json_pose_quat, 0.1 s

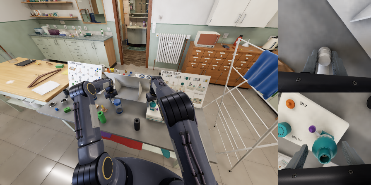R 541 33 133, 0 -1 -100, -56 83 -1, 72. L 582 423 24, 0 1 -100, 68 -73 0, 28. Base. Head 14 43. Camera 54 22 708, 71 18 -68, 25 -97 0
{"right": {"position": [0.541, 0.033, 0.133], "rotation": [0.000, -0.292, 0.956, -0.004], "gripper": 0.072}, "left": {"position": [0.582, 0.423, 0.024], "rotation": [0.002, -0.930, -0.366, -0.003], "gripper": 0.028}, "base": [0.000, 0.000, 0.000], "head": [0.249, 0.751]}

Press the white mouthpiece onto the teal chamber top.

{"right": {"position": [0.541, 0.032, 0.140]}, "left": {"gripper": 0.000}}
